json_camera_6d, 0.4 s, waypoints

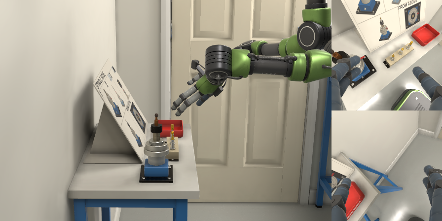R 150 -104 2072, -62 63 47, 67 12 73, 126, tips 0 -75 146, 12 74 147, -12 74 147. L 72 -15 1550, -52 58 63, 65 -20 73, 95, tips 0 57 146, 12 -55 147, -12 -55 147. Base. Camera 626, 0 -96 -28
{"right": {"position": [0.150, -0.104, 2.072], "rotation": [-0.403, -0.768, 0.499, 0.672, 0.122, 0.731], "gripper": 0.126, "thumb": [0.000, -0.075, 0.146], "index": [0.012, 0.074, 0.147], "middle": [-0.012, 0.074, 0.147]}, "left": {"position": [0.072, -0.015, 1.550], "rotation": [-0.547, -0.791, 0.274, 0.655, -0.200, 0.729], "gripper": 0.095, "thumb": [0.000, 0.057, 0.146], "index": [0.012, -0.055, 0.147], "middle": [-0.012, -0.055, 0.147]}, "base": [0.000, 0.000, 0.000]}

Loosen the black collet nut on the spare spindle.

{"right": {"position": [0.150, -0.104, 2.072], "rotation": [-0.402, -0.768, 0.499, 0.671, 0.123, 0.731], "gripper": 0.126, "thumb": [0.000, -0.075, 0.146], "index": [0.012, 0.074, 0.147], "middle": [-0.012, 0.074, 0.147]}, "left": {"position": [0.030, -0.012, 1.516], "rotation": [-0.515, -0.654, 0.555, 0.735, -0.004, 0.678], "gripper": 0.063, "thumb": [0.000, 0.039, 0.146], "index": [0.012, -0.038, 0.147], "middle": [-0.012, -0.038, 0.147]}, "base": [0.000, 0.000, 0.000]}
